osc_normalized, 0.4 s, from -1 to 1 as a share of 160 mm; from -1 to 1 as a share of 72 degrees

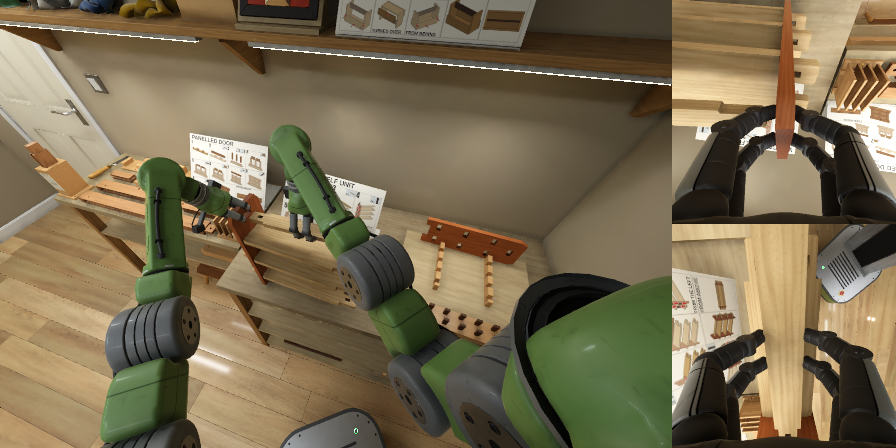R 564 -104 1123, -7 -8 -99, -76 65 0, 37, tips 18 -26 146, 18 27 146, -18 28 146, -18 -26 146. L 698 86 1117, 34 -40 -85, 63 77 -12, 9, tips 18 13 145, 18 -12 145, -18 -13 146, -18 12 146. Base. Head -18 48. Camera 102 -25 1654, 64 -21 -74, -31 -95 0

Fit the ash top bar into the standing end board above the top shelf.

[0.068, 0.076, 0.031, 0.003, 0.005, 0.000, 0.65, 0.000, 0.000, 0.000, 0.000, 0.000, 0.000, 0.000, 0.000, 0.000, 0.000, 0.000, 0.000, 0.000, 0.000, 0.000, 0.000, 0.000, 0.000, 1.00, 0.000, 0.000, 0.000, 0.000, 0.000, 0.000, 0.000, 0.000, 0.000, 0.000, 0.000, 0.000, 0.000, 0.000, 0.000, 0.000, 0.000]
